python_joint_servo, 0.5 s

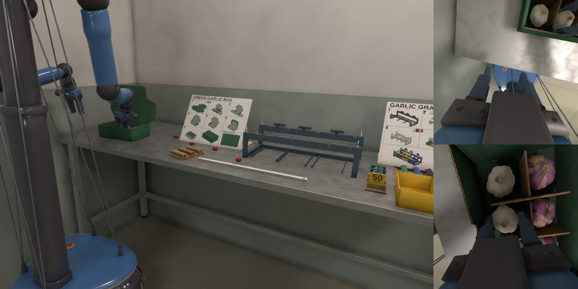R joints -28 8 79 15 -80 -64, 432 36 43, -1 29 -96, 100 1 -1, 48. L joints -10 -33 138 -2 -93 9, 274 190 167, 21 0 -98, -1 -100 0, 55. Torso joints 821. Base. Camera -817 -1174 435, 87 41 -27, 43 -90 1
right.servo_j([-0.486, 0.132, 1.385, 0.268, -1.390, -1.123])
right.gripper.move(0.048)
left.servo_j([-0.167, -0.576, 2.403, -0.032, -1.620, 0.156])
left.gripper.move(0.055)
torso.move(0.821)
base.move(0.000, 0.000, 0.000)

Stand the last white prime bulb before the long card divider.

right.servo_j([-0.485, 0.137, 1.352, 0.270, -1.361, -1.132])
right.gripper.move(0.063)
